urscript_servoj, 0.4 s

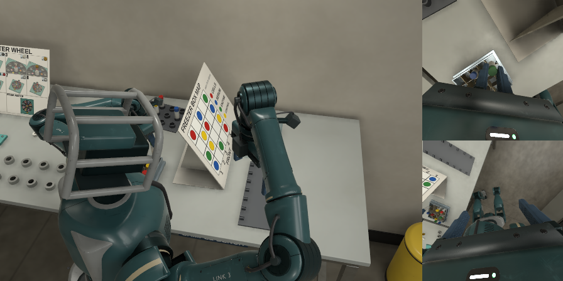R joints 135 33 -83 94 -46 115 -106, 328 -128 447, 0 0 -100, 0 -100 0, 110. L joints 115 116 -104 140 -96 92 27, 263 411 135, 22 1 -98, 5 -100 0, 19. Torso joints 406. Base. Camera -34 -644 1122, 33 66 -68, 88 -47 -2
servoj([2.3523, 0.5688, -1.4409, 1.6356, -0.8109, 2.0136, -1.8498]) # right
rq_move(0) # right
servoj([2.0008, 2.0195, -1.8072, 2.4423, -1.6698, 1.6126, 0.4795]) # left
rq_move(212) # left
set_torso([0.406])
set_base([0.000, 0.000, 0.0000])

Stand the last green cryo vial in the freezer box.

servoj([1.9688, 2.0320, -1.8504, 2.4422, -1.7170, 1.5561, 0.4705]) # left
rq_move(225) # left
